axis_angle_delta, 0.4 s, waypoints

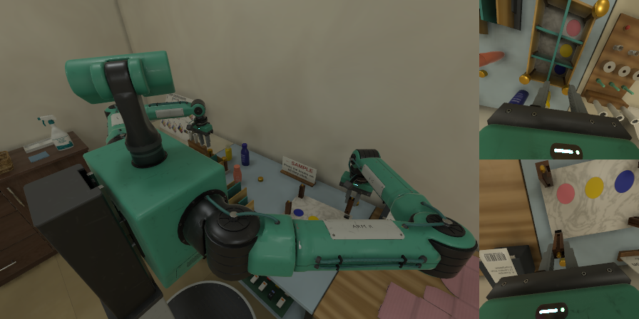R 650 -312 110, 1 1 -100, -9 100 1, 19. L 499 428 180, 3 0 -100, -9 100 0, 38. Base. Camera -91 -458 772, 57 60 -56, 70 -71 -6

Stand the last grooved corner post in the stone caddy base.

right position: 0.0 0.0 -0.4; rotation: -0.23 -0.20 0.95 0.4; gripper: 0.0
left position: 0.1 0.0 0.0
base: 0.0 0.0 0.0
